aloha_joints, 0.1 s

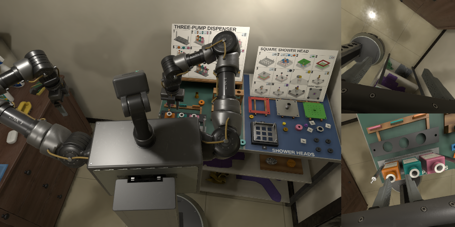R joints 111 12 -109 118 -67 11 25, 428 -82 1043, 0 0 -100, -17 -99 0, 30. L joints 149 60 -132 127 -84 28 -113, 380 421 1166, 0 0 -100, 99 16 0, 110. Torso joints 798. Base. Camera -353 -112 2057, 59 4 -81, -1 -100 -6
[2.601, 1.051, -2.304, 2.225, -1.465, 0.481, -1.966, 1.00, 1.939, 0.204, -1.909, 2.067, -1.167, 0.196, 0.442, 0.28, 0.798, 0.000, 0.000, 0.000]

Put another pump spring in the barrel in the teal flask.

[2.600, 1.049, -2.304, 2.225, -1.464, 0.482, -1.965, 1.00, 1.966, 0.329, -1.929, 2.090, -1.187, 0.217, 0.336, 0.28, 0.798, 0.000, 0.000, 0.000]
